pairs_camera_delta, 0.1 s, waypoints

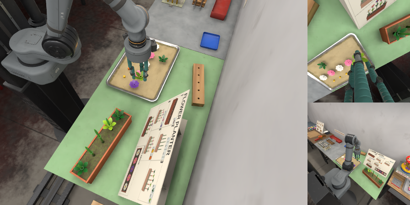R -62 -126 868, -2 48 88, -21 86 -47, 44. Base. Camera 871, 3 -48 -88

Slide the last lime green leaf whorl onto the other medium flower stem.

position x=-40 y=+61 z=-69 rotation rx=-0.2 ry=-0.5 rz=+0.1 grip=-9 | base forward=+0 left=+0 turn_left=+0.0
